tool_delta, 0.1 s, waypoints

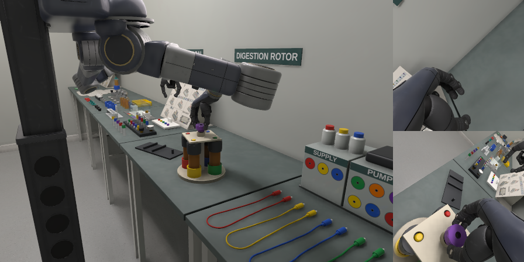R 15 272 974, 1 100 0, -61 1 79, 32, tips 14 23 124, 24 70 125, 6 70 125, -10 40 58, -21 40 53. L -130 212 1334, 0 100 0, -93 0 -36, 36, tips 15 -21 124, 24 -72 126, 6 -73 125, -10 -40 66, -21 -39 60. Base. Camera 1245, 0 29 96, 100 1 0

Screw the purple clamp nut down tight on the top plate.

R500500504500501561486t502515497i498493499m500494498r500501499l501500500 L500499500500499500499t499501500i500500500r500500499l500500500
